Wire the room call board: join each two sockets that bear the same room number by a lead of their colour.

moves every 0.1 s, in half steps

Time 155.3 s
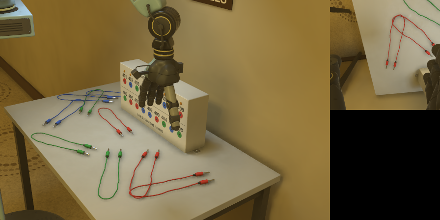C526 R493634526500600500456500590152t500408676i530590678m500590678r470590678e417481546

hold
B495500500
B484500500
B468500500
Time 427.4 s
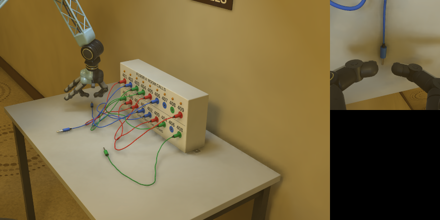C526 R403706710489596526402494482020t500477658i530622660m500521660r470624657e353538684

R498562492500502500500
R497564495500502500500
R499554494
R500540498
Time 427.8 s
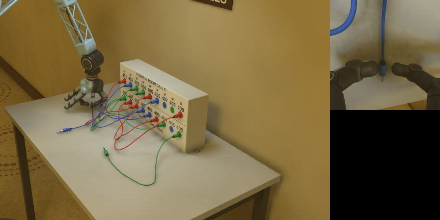C526 R402717709489596526402493483020t500477658i530622660m500521660r470624657e360547686

R500526500
R500516500
R500508498
Rt500500501
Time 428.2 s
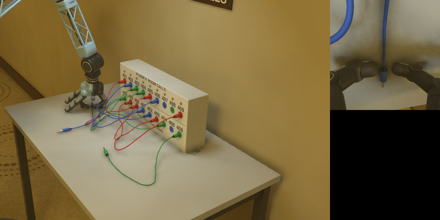C526 R402720710489596526402494483020t500477657i530622660m500521660r470624657e361549687

R500504498
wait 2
R498504498t500502501i500503497m500497500
R498504500t500503501m500495500
Rt500503501m500495500
Rt500503501m500495500
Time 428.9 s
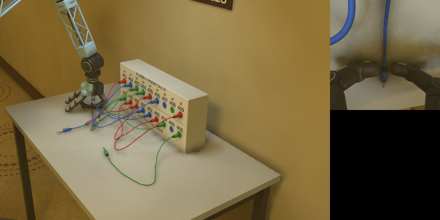C526 R403720710490596526402494483013t500480657i530621660m500517660r470624657e361549687

Rt500503501m500495500
Rm500495500
Rt500503501m500495500
Rt500503501m500495500
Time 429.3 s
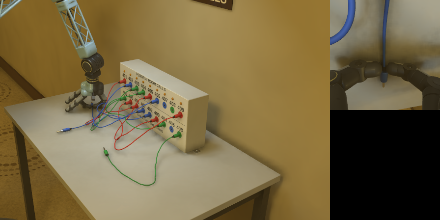C526 R403720710490596526402494483005t500483657i530621660m500512660r470624657e361550687

Rt500499500m500499499
Rt500501499i500502498m500495497r500497502
Rt500505497i500498502m500490493r500493506
Rt500507496i500494505m500487492r500493506
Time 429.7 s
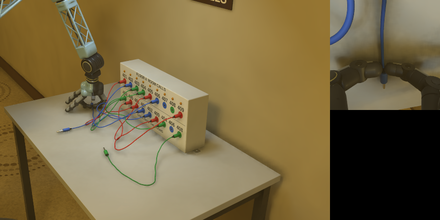C526 R403720710490596526402494483003t500483657i530621661m500510659r470623659e361550687

Rt500508497i500492506m500487493r500492506
Ri500491507r500492506
Ri500491507r500492506
Rt500508497i500492506r500492505
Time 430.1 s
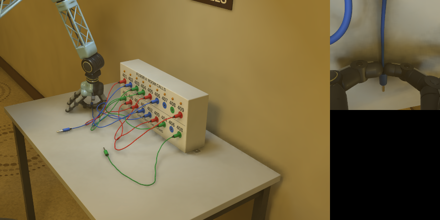C526 R402720710489596526402493483000t500484657i530618663m500508659r470612667e361550687

Ri500491507m500488493r500492505
Rr500492505
Rt500508496m500487493r500492505
hold
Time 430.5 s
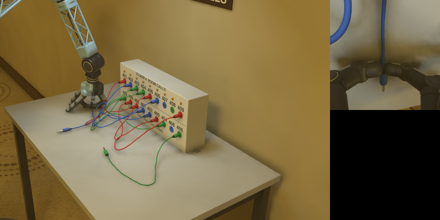C526 R402720709488596526402492483000t500485657i530616664m500508659r470604672e361550688

R500500500
R500494500
R502484502
R502472502
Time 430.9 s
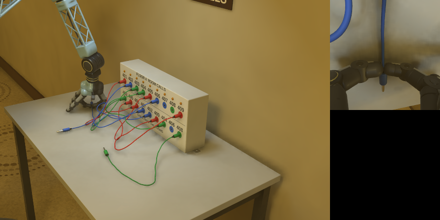C526 R402720709488596526402492483000t500485657i530614666m500508659r470599675e361549687

R500460500t500507497i500495503m500489494
R500450500t500505498m500493496r500499500
R500452500t500504499i500498501m500494498
R500464500i500496502m500494497r500499500
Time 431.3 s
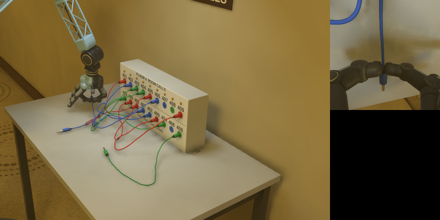C526 R402710710489596526402494483000t500484658i530607671m500508660r470598675e357542685

R498480500i500495503r500498501
R500492500i500495503r500497501
Ri500496502
hold
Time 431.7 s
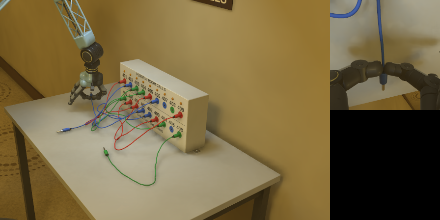C526 R402708710489596526402494483001t500484658i530601674m500508660r470595676e355540684

hold
Ri500506496r500508496
Ri500509495r500509495
Ri500509495r500509495
Ri500509494r500509495
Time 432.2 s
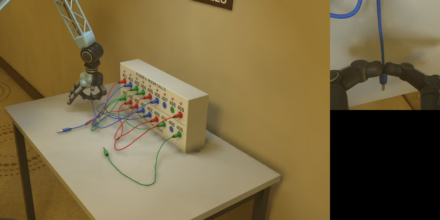C526 R402708710489596526402494483001t500484658i530608670m500508660r470603672e355540684

Ri500508494r500509495
Ri500508494r500509494
Ri500508494r500508494
Ri500508494r500508494
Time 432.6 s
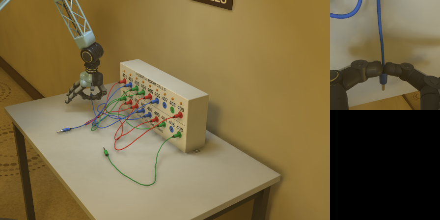C526 R402708710489596526402494483001t500484658i530617663m500508660r470613666e355540684

hold
hold
R499496494500502500500
R495492487500506500500
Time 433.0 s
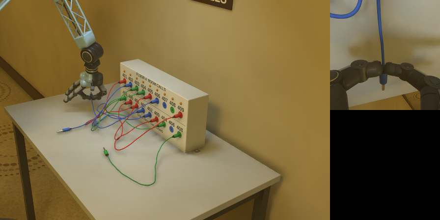C526 R402708709489596526402494483001t500484658i530623659m500508660r470618662e355540684

R490484474498512500500
R485476460498516500500
R479468445498522502500
R476460432498528502500
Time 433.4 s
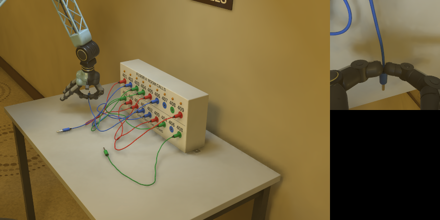C526 R400704704491596526401493491001t500484658i530623659m500508660r470618662e354534680

R475456418497534505500
R477454409497536505500
R489456400497536505500
R502462395497536505500
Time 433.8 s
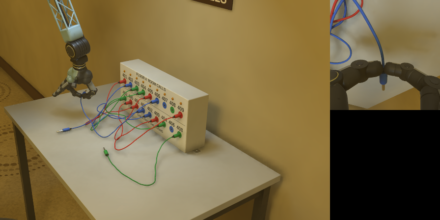C526 R395696687495596527402491515000t500484658i530623659m500508660r470618662e352522670

R520470393497536505500e511472457
R531476394497532505500e520482463
R546482397497530505500e533492466
R553488402499528504500e541500466
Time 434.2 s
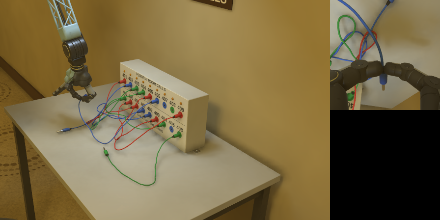C526 R399690666499596526408488538000t500484658i530623659m500508660r470618662e356518661

R562494402499526504500
R562494404498526502500
R562494404498524502500
R562494404498526502500
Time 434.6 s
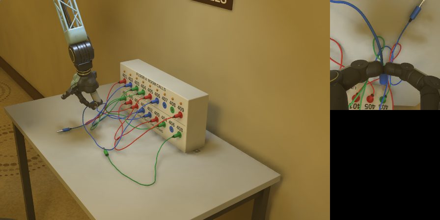C526 R411688646501596526417486554000t500484658i530623659m500508660r470618662e365519654

R567496407498524502500
R574496413498524502500
R580500420498522502500
R588502426500522502500
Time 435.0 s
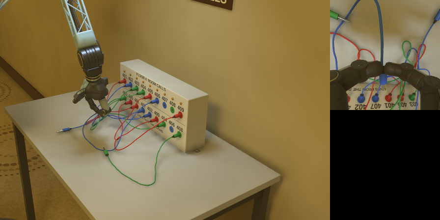C526 R427687626503597525429484569000t500484658i530623659m500508660r470618662e376524648

R594504437500520502500
R600504444500516502500e555548489
R605506457500514500500
R607510465500512500500
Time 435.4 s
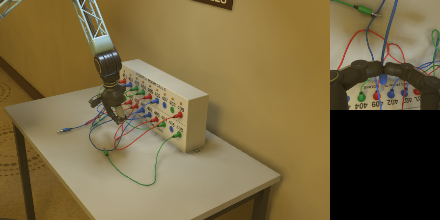C526 R447688615505597526438483577000t500484658i530623659m500508660r470618662e387533645

R603512476500510500500
R597516486500508500500
R586520499500506498500
R575526503
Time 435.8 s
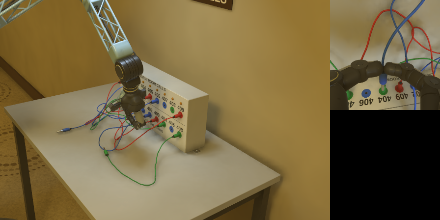C526 R467691611505597525443482580000t500484658i530623659m500508660r470618662e397544644

R555534500
R539540493
R525544484
R519544483
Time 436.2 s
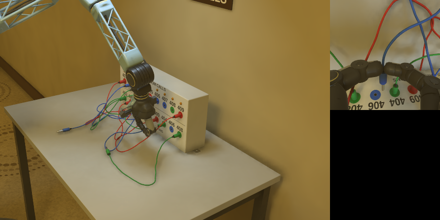C526 R475697610505597525443482580000t500484658i530623659m500508660r470618662e403554642

R512536483
R510526490
R505512495
hold
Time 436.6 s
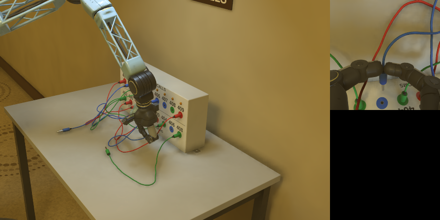C526 R478704607506597525443483580000t500484658i530623659m500508660r470619662e406558640

hold
hold
hold
R507500505
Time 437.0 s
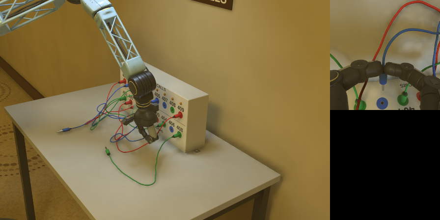C526 R478704607506597525443483580000t500484658i530623659m500508660r470619662e406558640

R515500511498500498500
R527500520495500497500
R538500530493500495500
R544498533493500495500
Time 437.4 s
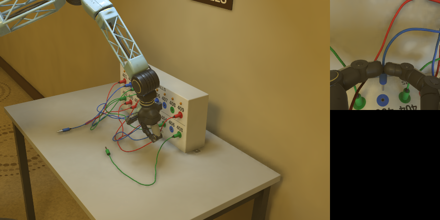C526 R483704611508597522443486581000t500484658i530623659m500508660r470619662e406560643

R542498531493500495500
R532498523
R523500519
R519500512
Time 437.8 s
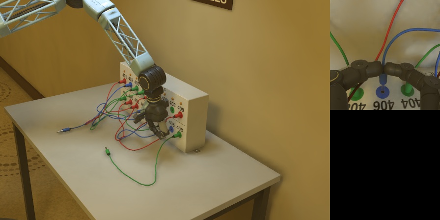C526 R490704616509598519442489581000t500484658i530623659m500508660r470619662e406564647

R514500509502500498500
R510500506503500495500
R507498505505502493500
R507500505506502490500
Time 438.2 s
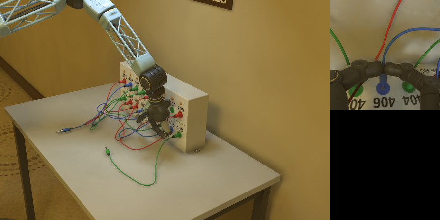C526 R492704617512597521442490581000t500484658i530623659m500508660r470619661e406564646

R508500508506502490500
R511500512505500493500
R515498513i500503497r500505496
R518500516502500498500
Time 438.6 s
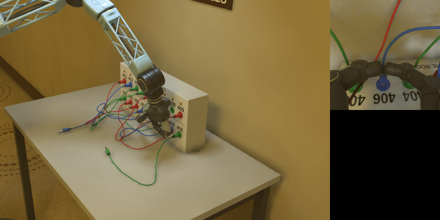C526 R494704619517595525442490581001t500484658i530623658m500508660r470620660e407562644

R520500516
R522498517i500503497r500503497
R527498520500500500500
R525500519500500500500
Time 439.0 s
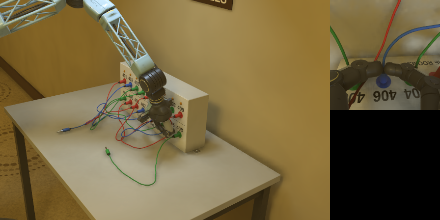C526 R496704620519595525443489581001t500484658i530623658m500508660r470626656e407563644

R522498517
Rm500496498r500497503
hold
R508498508
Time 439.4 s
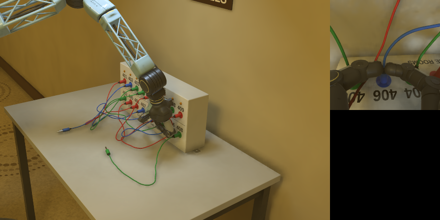C526 R497705621520594526442489581001t500485658i530623658m500509659r470626655e407563643

R498496500
R498498498498500502500r500497503
Rr500497503
hold
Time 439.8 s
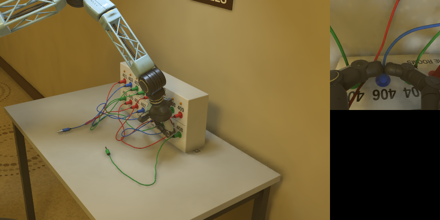C526 R497704621520594527442489581001t500485658i530623658m500509660r470625657e407562643

hold
Rt500499499i500502498m500506500r500501500
Rt500495499m500511500
Rt500491500m500515500
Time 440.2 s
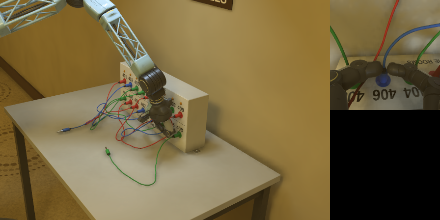C526 R497704621520594527442489581010t500483658i530623659m500516660r470626656e407562643

Rt500490500m500509501r500498501
R500500500t500492500m500503501
Rt500494500m500499500
R497500495t500495500m500498500r500499501
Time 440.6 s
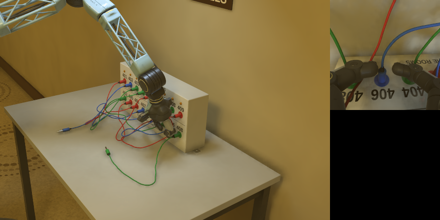C526 R496704621519594527442489581021t500477656i530623659m500522660r470621660e407562643

R491496490r500499500
R479490480t500496502r500504496
R464482469r500506494
R453472464t500500502r500506494
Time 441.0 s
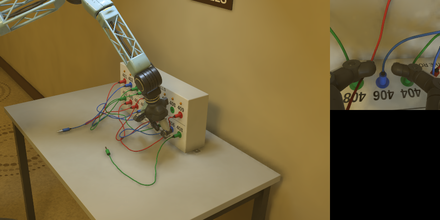C526 R491702617519595526442490581024t500473658i530623659m500521660r470620661e406559642

R450460462498496500500t500503501
R454444470498490502500t500504500
R462426478498484502500
R465412483500472502500r500505496
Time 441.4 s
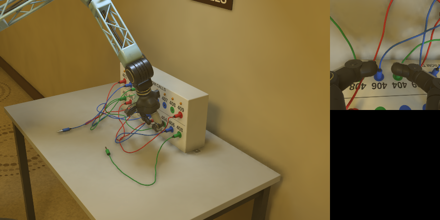C526 R483690611517595526436490576021t500476658i530623659m500520660r470619662e401548640

R457406483498460500500
R443418476498448500500
R430438473498442500500r500504496
R423464470498440502500
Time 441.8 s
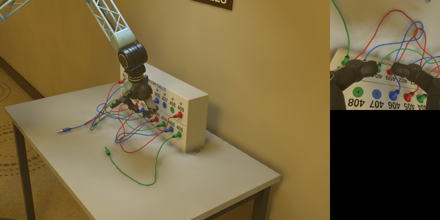C526 R470675607508595530413492549020t500477658i530623659m500520660r470623659e393535636

R421482471498438502500
R419498469498438500500r500504496
R419506469498438500500
R421522469498440500500
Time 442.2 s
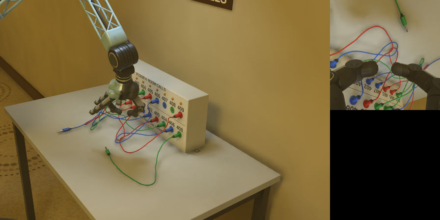C526 R454675601497596529401494510020t500477658i530623659m500520660r470622660e390529630

R426544474498440500500
R435570478498444500500
R450586481500454500500
R464588486500466502500
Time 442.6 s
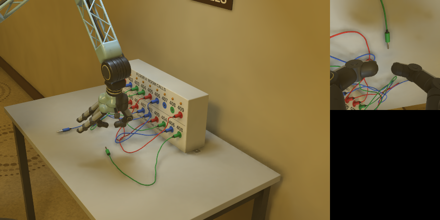C526 R443687597488596526403494477020t500477658i530623659m500520660r470622659e395532627

R477580491500476500500
R489562496498484500500
R493542497498492500500
R496524499500496500500
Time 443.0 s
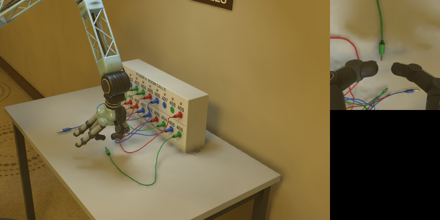C526 R440700596484596524407493464020t500477658i530623659m500520660r470622659e401540626

hold
hold
hold
hold
R500508500
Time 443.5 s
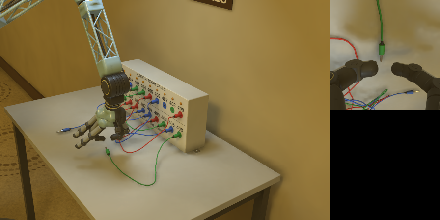C526 R440701596484596524407494464020t500477658i530623659m500520660r470622659e402541625

R500518500
R502536500
R502552500
R502562500500502500500
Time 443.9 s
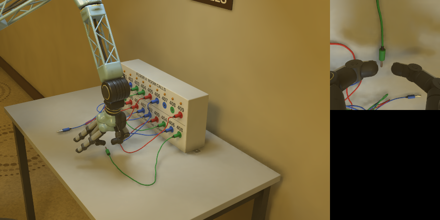C526 R440707595484596524407494464020t500477658i530623659m500520660r470622659e405546625

R500564502
R500554500
R498544500
R500528498
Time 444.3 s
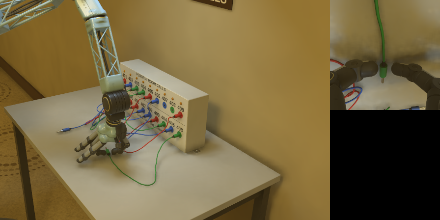C526 R440719596484596524407493465020t500477658i530623659m500520660r470622659e410554623

R502518500
hold
hold
hold
Rt500501502i500502498m500496500r500503497
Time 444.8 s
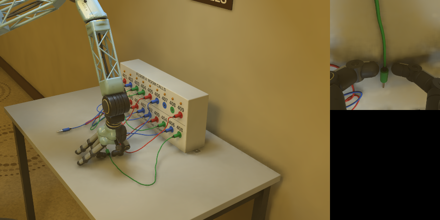C526 R440720596485596524407494465019t500478656i530623659m500520660r470622659e411555623

R498506500t500503502m500495500
Rm500495500
R496506501t500503502m500495500
Rt500502501m500495500
